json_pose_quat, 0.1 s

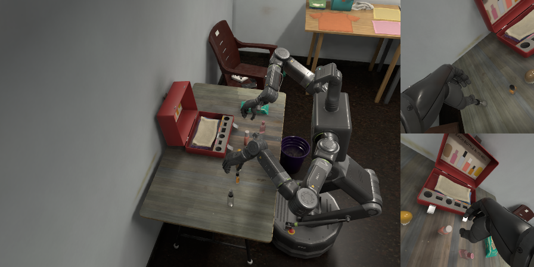R 446 -93 954, 0 0 -100, 95 -31 0, 29, tips 15 25 124, 21 68 125, 4 69 125, -13 69 122, -27 71 109. L 466 319 973, 0 0 -100, -100 1 0, 29, tips 15 -25 124, 21 -69 125, 4 -69 125, -13 -69 122, -28 -71 109. Base. Camera 335 1354 2257, 19 -68 -71, -97 -24 -4
{"right": {"position": [0.446, -0.093, 0.954], "rotation": [0.001, 0.809, 0.588, 0.001], "gripper": 0.029, "thumb": [0.015, 0.025, 0.124], "index": [0.021, 0.068, 0.125], "middle": [0.004, 0.069, 0.125], "ring": [-0.013, 0.069, 0.122], "little": [-0.027, 0.071, 0.109]}, "left": {"position": [0.466, 0.319, 0.973], "rotation": [0.000, -0.704, 0.710, -0.002], "gripper": 0.029, "thumb": [0.015, -0.025, 0.124], "index": [0.021, -0.069, 0.125], "middle": [0.004, -0.069, 0.125], "ring": [-0.013, -0.069, 0.122], "little": [-0.028, -0.071, 0.109]}, "base": [0.000, 0.000, 0.000]}

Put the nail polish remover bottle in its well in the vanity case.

{"right": {"position": [0.447, -0.094, 0.952], "rotation": [0.000, 0.809, 0.588, 0.000], "gripper": 0.031, "thumb": [0.015, 0.022, 0.124], "index": [0.021, 0.071, 0.125], "middle": [0.004, 0.072, 0.125], "ring": [-0.013, 0.072, 0.122], "little": [-0.027, 0.074, 0.109]}, "left": {"position": [0.466, 0.319, 0.972], "rotation": [0.000, -0.704, 0.710, -0.001], "gripper": 0.031, "thumb": [0.015, -0.022, 0.124], "index": [0.021, -0.071, 0.125], "middle": [0.004, -0.071, 0.125], "ring": [-0.013, -0.072, 0.122], "little": [-0.028, -0.074, 0.109]}, "base": [0.000, 0.000, -0.001]}
